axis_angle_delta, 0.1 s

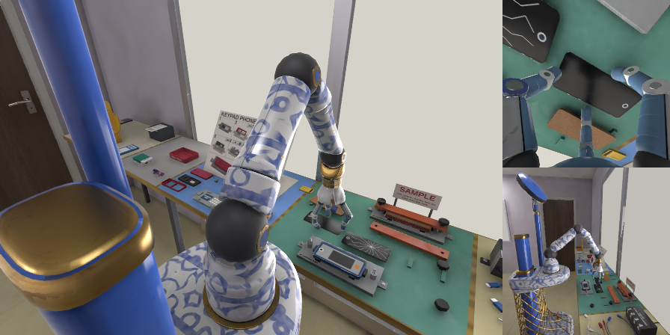R 513 -37 17, -1 -9 -100, 7 99 -9, 77, tips 0 -47 147, 40 23 146, -41 24 146. Base. Camera -211 -231 623, 71 51 -48, 57 -82 -3

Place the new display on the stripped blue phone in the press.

position: 0.0 0.0 -0.1; gripper: 7.5; thumb: 0.0 0.3 0.0; index: -0.2 -0.2 0.0; middle: 0.2 -0.1 0.0
